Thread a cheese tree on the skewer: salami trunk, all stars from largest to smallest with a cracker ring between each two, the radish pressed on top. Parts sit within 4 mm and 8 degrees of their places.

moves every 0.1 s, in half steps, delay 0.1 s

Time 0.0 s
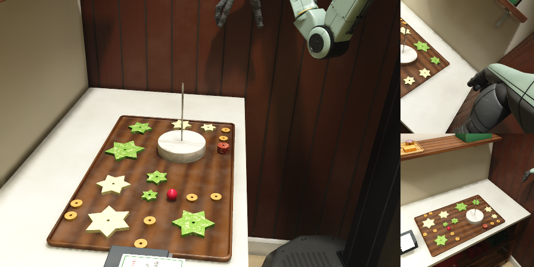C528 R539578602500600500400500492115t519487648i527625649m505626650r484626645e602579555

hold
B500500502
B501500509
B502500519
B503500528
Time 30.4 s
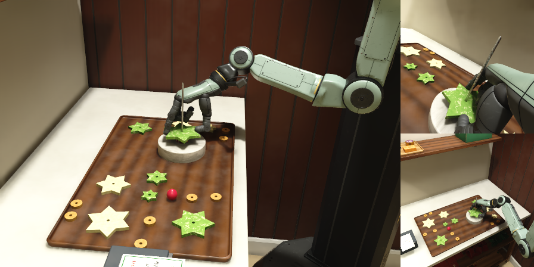C528 R497637513483595472402480492040t522521629i527609653m508552589r487548580e616599506

Ri500497501
Rt500501500i500497501
Ri500502500
hold
hold
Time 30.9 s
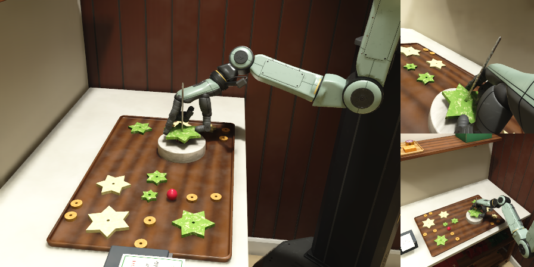C528 R497637513483595472402480492041t522522629i527612653m508552589r487548580e616599506

Ri501510497
hold
Ri501508498
hold
R501494498i500505498
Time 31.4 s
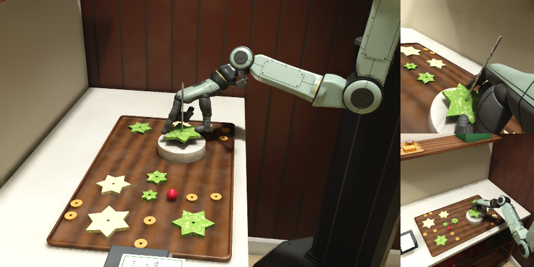C528 R497637513483595472402480492044t522522629i528619651m508552589r487548580e616599506

R503488499
R504480502i499503499
R502474501i500506498
R500482500
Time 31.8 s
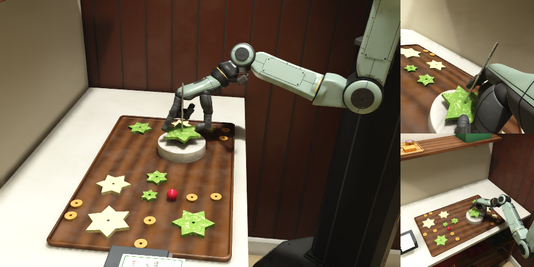C528 R498633513483595472402480492045t522522629i527621651m508552589r487548580e616599506

hold
R500500500i500505499
hold
R501496503t500502500i492498500
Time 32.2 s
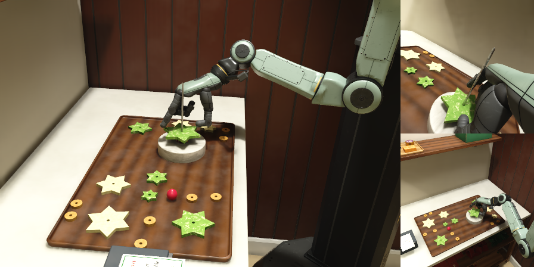C528 R497632513483595472402480492047t522522629i527623650m508552589r487548580e615599506

R499480513500504500500t500506499i492492500
R498458525501508498500i494489501
R497430532503512497500t500505499i498489500
R495408531504516495500t500502500i500490500
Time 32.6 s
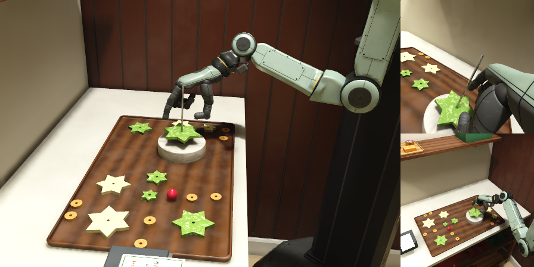C528 R497626517483595473402481496037t522527629i520614650m508552589r487548580e614599507

R496398514504518495500i500490500
R498396490505518493500i500490495
R498404460505518493500i500490490
R497418436505518493500t500497500i502490485
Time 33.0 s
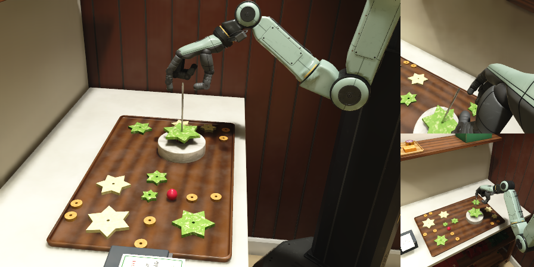C528 R497602516483596480402485510027t522528629i520598645m508552589r487548580e606598509

R500444419503518493500i503491485
R499464410503518493500i502491491
R499486406503518493500i501497496
R499504406502518494500i500497499
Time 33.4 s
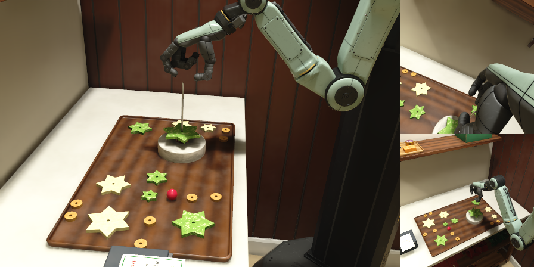C528 R497593500485598484403489523025t522525629i522587631m508552589r487548580e601597506

R497518405501518494500t500501500i500497500
R493530401501518494500t500502500i499500500
R490542402501518494500t500505499i500497499m500500499r500500499
R487552405502516494500t500501500i500499500m500501500r500500501
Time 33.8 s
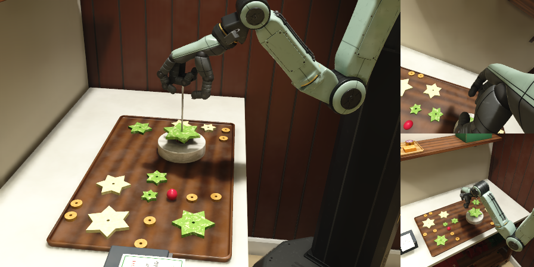C528 R495599476488599488408493538022t522527629i522585630m508552589r487548579e598596498

R484558410502514494500t500501500i500498500m500501500r500500501
R483564414501514494500t501505499i501494499m500500497r500500498
R480568420500512496500t500501500i500501500m500499500r500500499
R479572423501510498500t500499500i500502500r500500501
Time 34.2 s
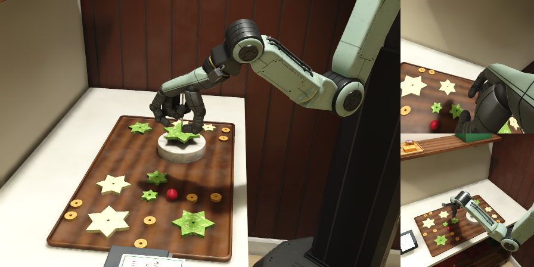C528 R492613458491599491412496548016t523531628i523581630m508552588r487548578e593595490

R477576427500508496500m500500502r500500501
R476578431500506496500
R476582435499504497500
R476586440499504497500
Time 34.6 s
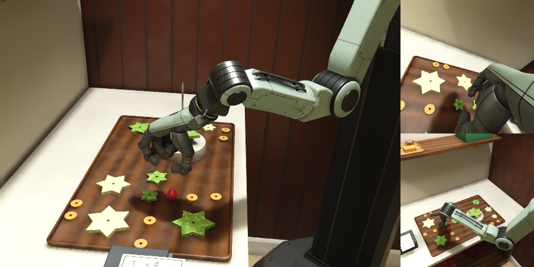C528 R487629444494600493415498552020t522529628i523584630m508552589r487548580e589592485

R475582446
R479572454
R484556467500500500500
R488534482
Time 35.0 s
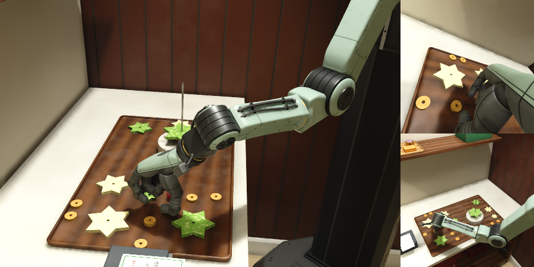C528 R482647432495600493416499554020t522529628i523584630m508552590r487548579e581587476

R495516491498500499500
hold
R500502500
hold
